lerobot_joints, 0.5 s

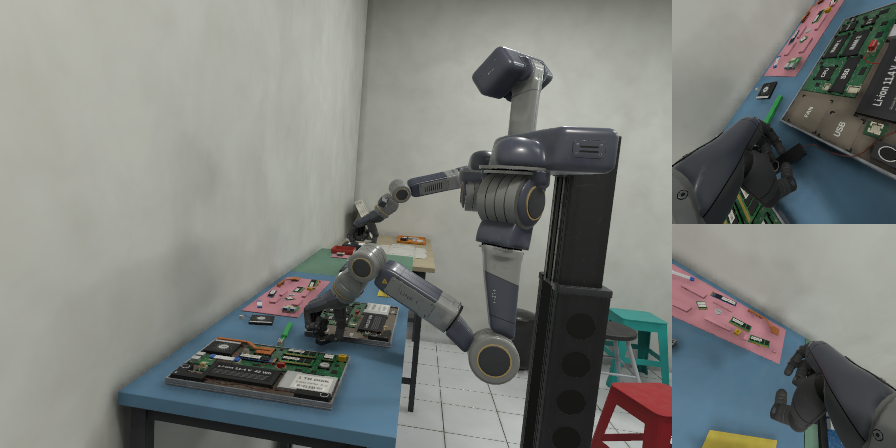R joints 94 103 -102 109 77 -42 36, 432 -428 151, 0 1 -100, 98 -20 0, 12, tips 18 28 106, 17 66 108, 6 43 74, -10 41 66, -21 39 60. L joints 47 8 -52 111 21 -82 -21, 439 134 18, 0 0 -100, -86 51 0, 5, tips 18 -32 107, 18 -60 108, 6 -44 71, -10 -40 63, -21 -40 57. Torso joints 603. Base. Camera 260 1132 404, 17 -98 -11, -98 -18 7
{"right_j1.pos": 94.5, "right_j2.pos": 102.6, "right_j3.pos": -102.4, "right_j4.pos": 109.0, "right_j5.pos": 77.3, "right_j6.pos": -41.6, "right_j7.pos": 35.6, "right_grip.pos": 12, "right_thumb_x.pos": 17.6, "right_thumb_y.pos": 28.0, "right_thumb_z.pos": 106.0, "right_index_x.pos": 17.3, "right_index_y.pos": 66.2, "right_index_z.pos": 107.8, "right_middle_x.pos": 6.5, "right_middle_y.pos": 43.1, "right_middle_z.pos": 74.4, "right_ring_x.pos": -10.0, "right_ring_y.pos": 40.5, "right_ring_z.pos": 65.9, "right_little_x.pos": -21.2, "right_little_y.pos": 38.7, "right_little_z.pos": 59.7, "left_j1.pos": 47.5, "left_j2.pos": 8.3, "left_j3.pos": -52.3, "left_j4.pos": 111.3, "left_j5.pos": 21.1, "left_j6.pos": -81.6, "left_j7.pos": -20.9, "left_grip.pos": 6, "left_thumb_x.pos": 18.3, "left_thumb_y.pos": -31.6, "left_thumb_z.pos": 106.5, "left_index_x.pos": 18.3, "left_index_y.pos": -60.4, "left_index_z.pos": 107.9, "left_middle_x.pos": 6.2, "left_middle_y.pos": -43.7, "left_middle_z.pos": 71.1, "left_ring_x.pos": -9.6, "left_ring_y.pos": -40.2, "left_ring_z.pos": 62.5, "left_little_x.pos": -20.9, "left_little_y.pos": -39.7, "left_little_z.pos": 56.6, "t1.pos": 603.1, "forward.pos": 0.0, "left.pos": 0.0, "turn_left.pos": 0.0}

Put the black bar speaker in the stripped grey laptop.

{"right_j1.pos": 94.5, "right_j2.pos": 102.6, "right_j3.pos": -102.4, "right_j4.pos": 109.0, "right_j5.pos": 77.3, "right_j6.pos": -41.6, "right_j7.pos": 35.6, "right_grip.pos": 13, "right_thumb_x.pos": 17.6, "right_thumb_y.pos": 27.9, "right_thumb_z.pos": 106.0, "right_index_x.pos": 17.3, "right_index_y.pos": 66.7, "right_index_z.pos": 107.6, "right_middle_x.pos": 6.5, "right_middle_y.pos": 43.2, "right_middle_z.pos": 74.6, "right_ring_x.pos": -10.1, "right_ring_y.pos": 40.6, "right_ring_z.pos": 65.9, "right_little_x.pos": -20.9, "right_little_y.pos": 38.6, "right_little_z.pos": 59.8, "left_j1.pos": 46.0, "left_j2.pos": 11.9, "left_j3.pos": -51.6, "left_j4.pos": 113.1, "left_j5.pos": 23.2, "left_j6.pos": -85.0, "left_j7.pos": -17.5, "left_grip.pos": 0, "left_thumb_x.pos": 18.2, "left_thumb_y.pos": -34.9, "left_thumb_z.pos": 105.0, "left_index_x.pos": 19.0, "left_index_y.pos": -55.5, "left_index_z.pos": 105.8, "left_middle_x.pos": 6.2, "left_middle_y.pos": -43.7, "left_middle_z.pos": 65.6, "left_ring_x.pos": -9.5, "left_ring_y.pos": -40.7, "left_ring_z.pos": 58.8, "left_little_x.pos": -21.0, "left_little_y.pos": -40.3, "left_little_z.pos": 53.7, "t1.pos": 603.1, "forward.pos": -0.1, "left.pos": 0.0, "turn_left.pos": 0.0}
